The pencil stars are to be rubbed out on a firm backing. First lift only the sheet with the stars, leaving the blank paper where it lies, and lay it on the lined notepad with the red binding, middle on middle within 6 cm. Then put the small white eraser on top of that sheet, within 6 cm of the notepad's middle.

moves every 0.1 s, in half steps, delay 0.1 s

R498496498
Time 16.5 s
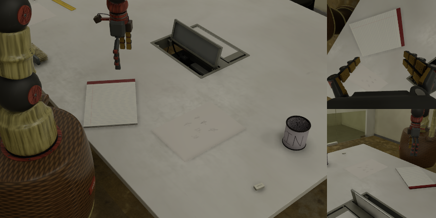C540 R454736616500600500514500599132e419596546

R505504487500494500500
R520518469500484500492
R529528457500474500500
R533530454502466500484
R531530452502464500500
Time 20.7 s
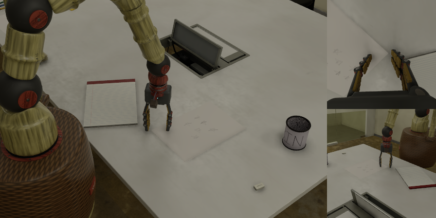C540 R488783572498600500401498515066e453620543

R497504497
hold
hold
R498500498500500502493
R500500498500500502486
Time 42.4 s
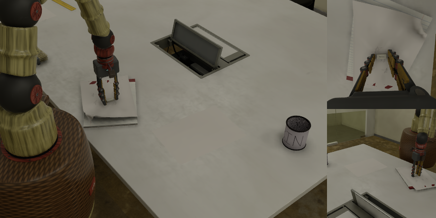C540 R438781615500600500409500458047e420620567

R498484498500500500504
R498464498
R497444497500500500529
R496430491
R492420483500500500540
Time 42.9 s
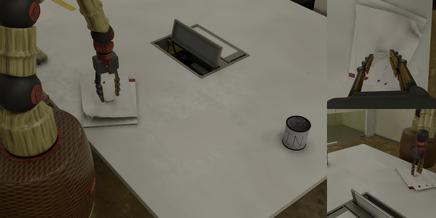C540 R438775615500600500409500458057e419615564

R488416474500500500540
R484422465500500500540
R483432461498500500540
R486444464498500500540
R487454470498500500534
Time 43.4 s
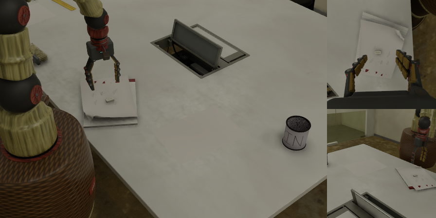C540 R435755607500600501409501458098e414601549

R489468480
R494484491
hold
hold
hold
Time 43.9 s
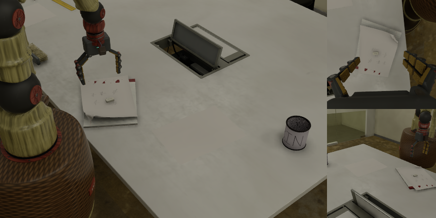C540 R434748603500600500409500458132e411596543

hold
hold
hold
hold
hold
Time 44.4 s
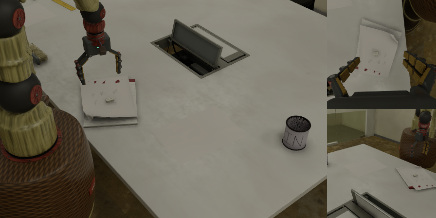C540 R434748603500600500409500458132e411596543

hold
hold
hold
hold
hold
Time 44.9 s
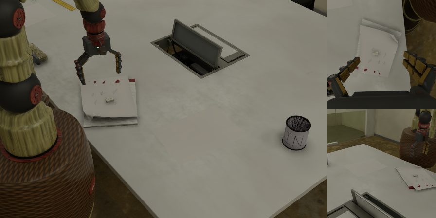C540 R434748603500600500409500458132e411596543

done
